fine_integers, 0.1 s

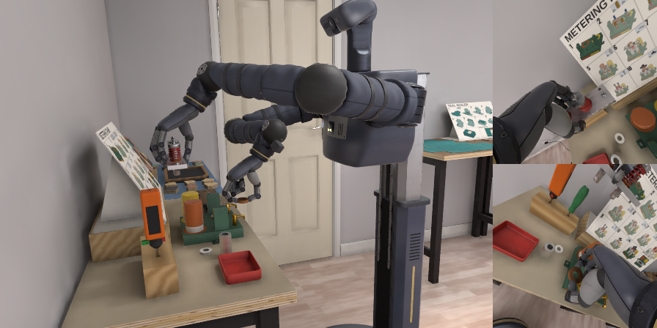R 448 60 117, -1 0 -100, 100 -6 -1, 16, tips 17 25 107, 17 67 107, 6 45 62, -10 43 56, -22 42 51. L 625 107 273, 0 0 -100, -100 -1 0, 38, tips 16 -21 124, 21 -74 126, 4 -74 126, -13 -74 122, -28 -70 109. Base. Camera 644 989 426, -22 -95 -20, -97 23 -5
44756,6038,11729,-22842,-21538,99,1638,1705,2497,10663,1728,6739,10725,603,4532,6245,-1024,4280,5581,-2193,4179,5060,62527,10708,27269,22332,-22064,60,3822,1553,-2065,12446,2124,-7373,12551,408,-7401,12556,-1264,-7395,12219,-2788,-6980,10908,0,0,0

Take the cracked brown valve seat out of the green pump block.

45402,8610,8428,-22442,-21994,-13,98,1766,3005,10414,1832,6087,10495,603,4449,6291,-1026,4368,5536,-2124,4096,5111,62443,10607,27471,22336,-22076,66,2330,1695,-5073,11535,2029,-5693,12152,445,-6408,12257,-1255,-6927,12090,-2780,-6965,10906,-3,0,-3
